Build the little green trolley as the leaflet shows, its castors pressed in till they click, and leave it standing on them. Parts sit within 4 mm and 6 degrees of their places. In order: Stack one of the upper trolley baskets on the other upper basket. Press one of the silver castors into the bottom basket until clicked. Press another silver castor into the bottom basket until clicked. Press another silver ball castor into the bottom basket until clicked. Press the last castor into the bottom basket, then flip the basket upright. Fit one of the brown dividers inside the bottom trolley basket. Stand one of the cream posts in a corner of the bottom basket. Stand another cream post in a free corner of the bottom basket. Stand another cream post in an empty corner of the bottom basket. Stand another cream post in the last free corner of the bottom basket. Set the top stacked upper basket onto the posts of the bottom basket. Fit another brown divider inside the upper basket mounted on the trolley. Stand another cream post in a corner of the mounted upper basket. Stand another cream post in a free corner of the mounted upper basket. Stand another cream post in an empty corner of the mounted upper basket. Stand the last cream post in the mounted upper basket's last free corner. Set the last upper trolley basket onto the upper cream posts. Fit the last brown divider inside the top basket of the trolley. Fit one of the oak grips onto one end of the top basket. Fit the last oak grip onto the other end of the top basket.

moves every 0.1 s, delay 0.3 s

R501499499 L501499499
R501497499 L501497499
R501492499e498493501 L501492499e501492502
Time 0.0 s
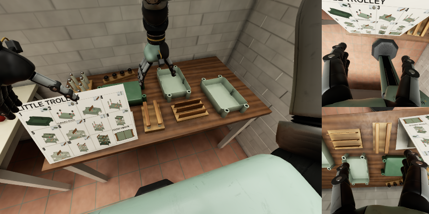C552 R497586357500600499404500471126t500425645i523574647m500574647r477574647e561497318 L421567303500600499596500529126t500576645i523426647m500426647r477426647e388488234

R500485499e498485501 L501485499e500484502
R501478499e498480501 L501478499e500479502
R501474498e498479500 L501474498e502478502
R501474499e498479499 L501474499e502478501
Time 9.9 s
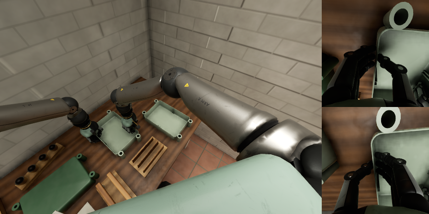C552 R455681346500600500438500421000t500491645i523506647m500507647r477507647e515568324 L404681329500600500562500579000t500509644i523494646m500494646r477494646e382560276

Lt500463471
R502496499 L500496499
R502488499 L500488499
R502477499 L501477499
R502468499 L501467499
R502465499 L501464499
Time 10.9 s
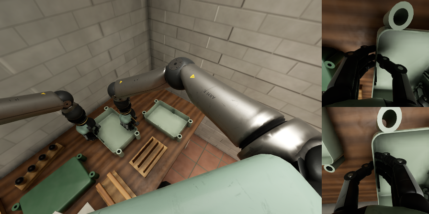C552 R455667345500600500438500421000t500492644i523506646m500506646r477506646e519558328 L404667328500600500562500579000t500508644i523494645m500494645r477494645e378552272

hold
hold
B500499500
B499490500
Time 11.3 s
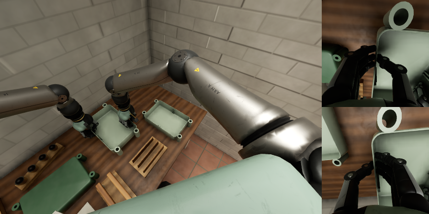C552 R455663345500600500438500421000t500492644i523506646m500506646r477506646e519556328 L404663329500600500562500579000t500508644i523494645m500494645r477494646e378550272

B496476500
B494466500
B495467500
B497479499
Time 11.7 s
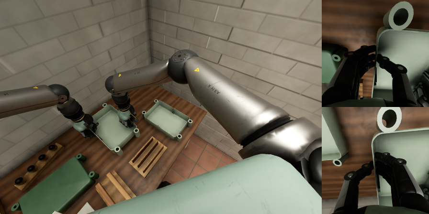C552 R457664346500600500438500421000t500492644i523506646m500506646r477506646e524556329 L405664329500600500562500579000t500508644i523494645m500494645r477494646e382550272

hold
hold
hold
hold
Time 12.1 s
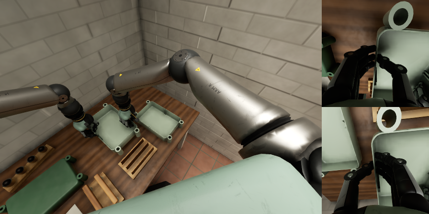C553 R454663345499600500438499421000t500492644i523506646m500506646r477506646e516556328 L403662328499600500562501579000t500508644i523494645m500494645r477494646e375550271

hold
hold
hold
hold
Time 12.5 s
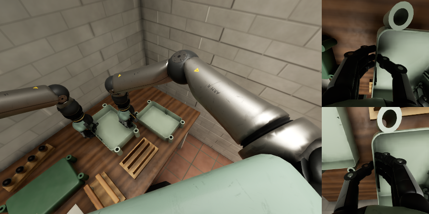C552 R456664345500600500438500421000t500492644i523506646m500506646r477506646e521556328 L405664329500600500562500579000t500508644i523494645m500494645r477494646e380550272

hold
hold
R513497503 L512495503
R525496507 L524494507
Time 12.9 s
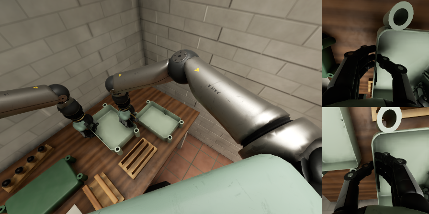C553 R455664345500600500438500421000t500492644i523506646m500506646r477506646e519556328 L404663328500600500562500579000t500508644i523494645m500494645r477494646e378550272

R535495512 L534494510
R540495513500499500500 L539494512
R543494515 L542493514500499500500
R544494515 L543494513
